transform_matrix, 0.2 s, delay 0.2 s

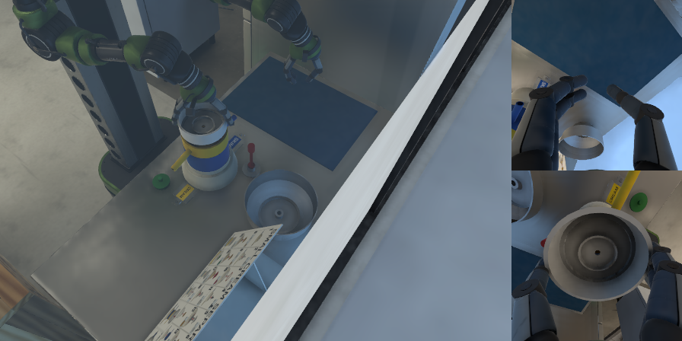R 492 -108 1020, 0 -1 -100, -86 -52 0, 126, tips 0 -77 144, 12 76 145, -12 76 145. L 608 221 983, 1 0 -100, 86 51 1, 28, tips 0 23 145, 12 -22 146, -12 -22 146. Base. Camera 1004 -580 1844, -31 44 -85, 81 58 1
right matrix: 0.516 -0.857 0.001 0.492 -0.857 -0.516 -0.006 -0.108 0.005 0.002 -1.000 1.020; gripper: 0.126; thumb: 0.000 -0.077 0.144; index: 0.012 0.076 0.145; middle: -0.012 0.076 0.145
left matrix: -0.509 0.861 0.005 0.608 0.861 0.509 0.001 0.221 -0.002 0.005 -1.000 0.983; gripper: 0.028; thumb: 0.000 0.023 0.145; index: 0.012 -0.022 0.146; middle: -0.012 -0.022 0.146
base: 0.000 0.000 0.000

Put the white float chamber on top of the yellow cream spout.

right matrix: 0.518 -0.856 0.002 0.493 -0.856 -0.518 -0.002 -0.109 0.003 0.000 -1.000 1.015; gripper: 0.121; thumb: 0.000 -0.067 0.147; index: 0.012 0.068 0.148; middle: -0.012 0.069 0.148
left matrix: -0.509 0.861 0.005 0.608 0.861 0.509 0.002 0.221 -0.001 0.006 -1.000 0.983; thumb: 0.000 0.024 0.145; index: 0.012 -0.022 0.147
